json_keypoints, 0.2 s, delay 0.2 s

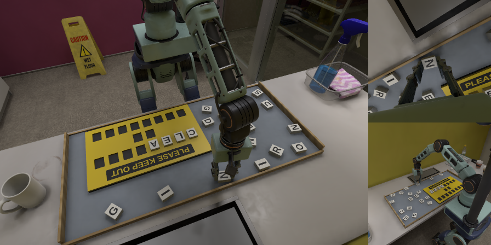R 640 18 791, 0 0 -100, -23 -97 0, 41. Base. Camera 904 -190 1400, -64 20 -74, 33 94 -4
{"arm": {"points": [639.9, 18.1, 911.2, 646.6, 47.5, 791.1, 632.7, -12.1, 791.3]}, "base": [0.0, 0.0, 0.000]}

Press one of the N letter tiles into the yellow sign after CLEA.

{"arm": {"points": [639.9, 18.0, 922.2, 645.3, 42.0, 802.1, 633.9, -6.7, 802.3]}, "base": [-0.1, 0.1, 0.000]}
